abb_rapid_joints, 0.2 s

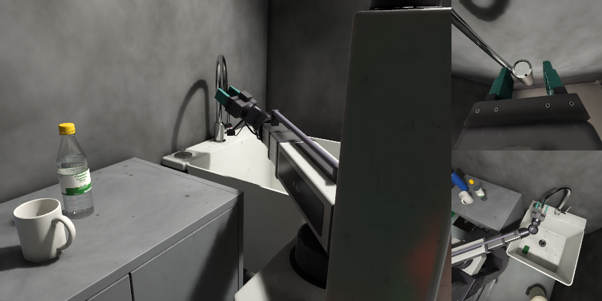R joints 46 92 92 127 -52 -115, 620 -417 1094, 88 0 47, 0 100 0, 56. Torso joints 539. Base. Camera -130 559 1309, 58 -75 -33, -79 -61 -1
MoveAbsJ [45.6,91.5,91.6,126.5,-51.6,-114.5], vmax, fine, tool0;
g_MoveTo 55.6;
Set_torso [538.8];
Set_base [0.0,0.0,0.0];

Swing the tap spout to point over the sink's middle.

MoveAbsJ [44.5,96.0,96.0,127.1,-50.4,-115.6], vmax, fine, tool0;
g_MoveTo 20.6;
